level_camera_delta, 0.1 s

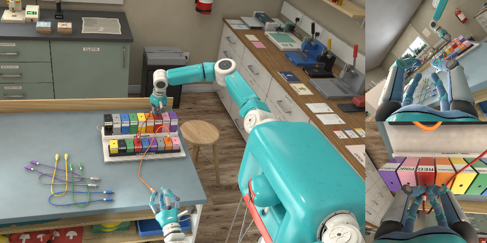R -2 982 1496, 0 97 24, -86 -12 50, 3, tips 0 -8 122, 5 0 121, 0 8 122, -14 0 124. L 43 939 915, -30 -26 92, 95 0 31, 30, tips 0 21 123, 22 0 123, 0 -22 123, -22 0 123. Base. Camera 1123, 7 56 82, 99 -12 0

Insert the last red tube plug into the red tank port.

R500506499500500498497t500527477i467500466m500464464r541500461 L500500500500500500501t500500500i501500500m500500500r500500500 B500500500
